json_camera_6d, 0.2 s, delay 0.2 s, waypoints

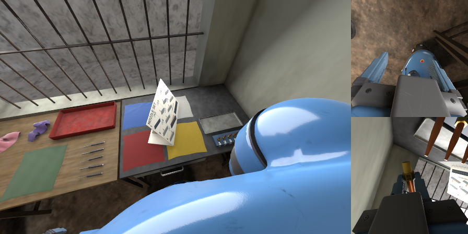R 560 16 772, -26 -50 83, -74 65 16, 25. L -562 588 535, 0 59 81, 35 -76 55, 94. Base. Head -25 54. Camera 1661, 0 -58 -81
{"right": {"position": [0.560, 0.016, 0.772], "rotation": [0.616, 0.576, 0.537, -0.743, 0.650, 0.156], "gripper": 0.025}, "left": {"position": [-0.562, 0.588, 0.535], "rotation": [-0.936, -0.283, 0.208, 0.351, -0.760, 0.548], "gripper": 0.094}, "base": [0.000, 0.000, 0.000], "head": [-0.428, 0.947]}

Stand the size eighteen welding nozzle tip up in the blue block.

{"right": {"position": [0.582, 0.036, 0.784], "rotation": [0.376, 0.692, 0.616, -0.910, 0.402, 0.104], "gripper": 0.000}, "left": {"position": [-0.562, 0.588, 0.535], "rotation": [-0.936, -0.283, 0.208, 0.351, -0.760, 0.548], "gripper": 0.094}, "base": [0.000, 0.001, 0.000], "head": [-0.428, 0.947]}
